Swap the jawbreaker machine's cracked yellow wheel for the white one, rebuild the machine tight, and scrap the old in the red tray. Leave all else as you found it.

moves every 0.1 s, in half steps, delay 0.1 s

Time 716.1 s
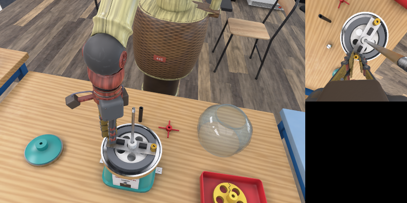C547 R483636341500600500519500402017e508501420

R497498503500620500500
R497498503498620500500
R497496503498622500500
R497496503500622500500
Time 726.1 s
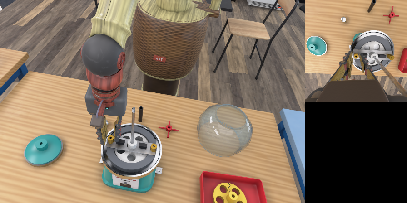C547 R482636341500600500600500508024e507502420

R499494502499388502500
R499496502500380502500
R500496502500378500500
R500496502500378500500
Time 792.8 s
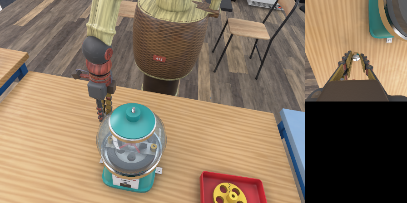C547 R471655380500600499482499402028e498496433

R515396478502462500500
R522388470502452500500
R525378465500446500500
R527372465500444500500
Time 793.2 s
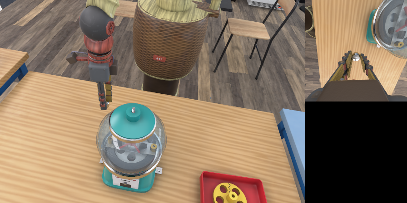C547 R473635376500600500506500400028e503487438

R528374462500442500500
R534380453500442500500
R539386441502442500500
R545398432502442500500
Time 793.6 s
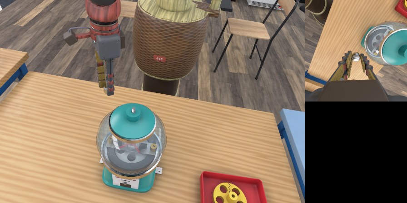C547 R481607365499600500550500414028e512475445

R550412426500444498500
R552432426500450498500
R551450428500456498500
R544474436500462500500
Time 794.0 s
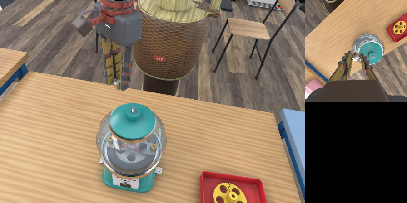C547 R491590350500600501579501439028e517476440

R536490446498470500500
R524506463498480499500
R516518480498486499500
R505524495
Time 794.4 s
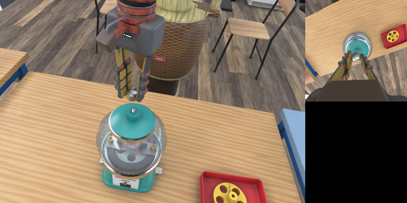C547 R498590339500600501590501456028e519480434

R500522502
R499512502
R499502502
hold
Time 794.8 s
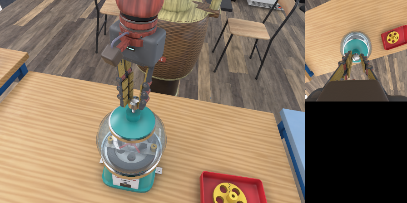C547 R499594338500600500591500458028e519481432

hold
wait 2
R497496505
hold
hold
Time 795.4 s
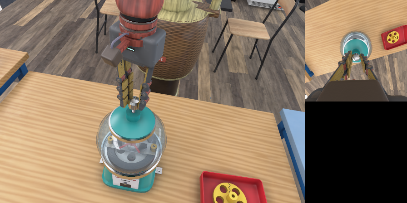C547 R499594339500600500591500458028e519481433

hold
R499498502
R499502502
R499506502
R499508502
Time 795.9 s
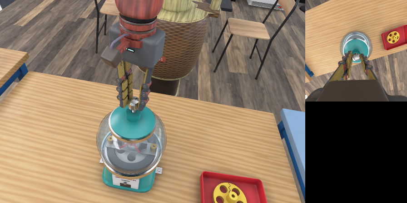C547 R499595339500600500591500458028e519481432

R499508502
R499508502
R499510504
R497508505
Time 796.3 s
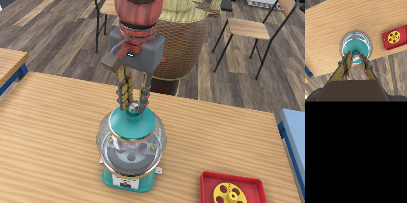C547 R499597338500600500591500458028e518482431

R498506507
hold
R499496504
hold
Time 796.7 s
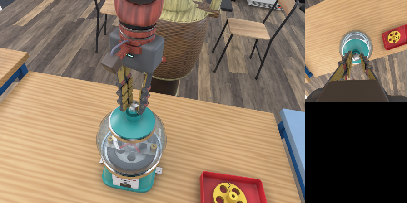C547 R499597338500600500591500458028e518482431

hold
hold
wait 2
R497496505500532500500
R497496505500568500500
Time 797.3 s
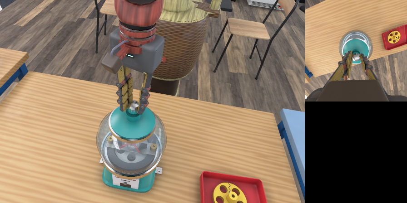C547 R499597338500600500587500450028e519482432

R497496505500596500500
R497496505500612498500
R497498505500620498500
R497498505500622498500
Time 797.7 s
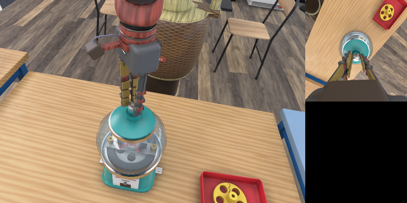C547 R498597338500600500529500404028e519482432

R497498505500622498500
R497496505500622498500
R497496505500622498500
R497496505500622498500
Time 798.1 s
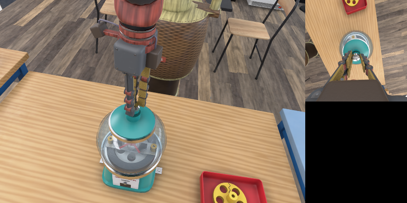C547 R498598338500600500445500417028e518482432

R497496505500620498500
R497498505500620498500
R497496505500622498500
R497496505500622498500
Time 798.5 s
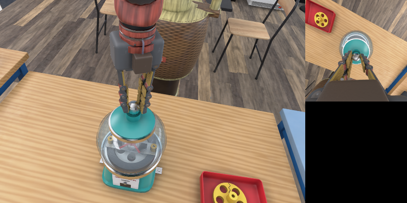C547 R498598338500600500403500478028e518482432

R497498505500622498500
R497498505500622498500
R497498505500622498500
R497498505500622498500
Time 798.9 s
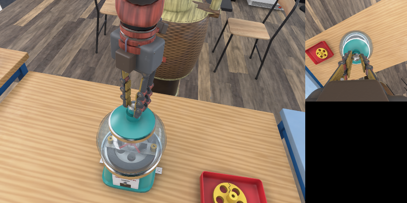C547 R499598338499600500428499569028e519482431

R497496505500622498500
R497496505498620499500
R497496505498620499500
R497498505498622499500
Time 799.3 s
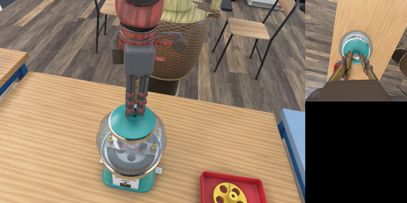C547 R499598338500600501495499600028e519482431

R498496507498622499500
R498496507498622500500
R498496507500622500500
R498498507500620500500
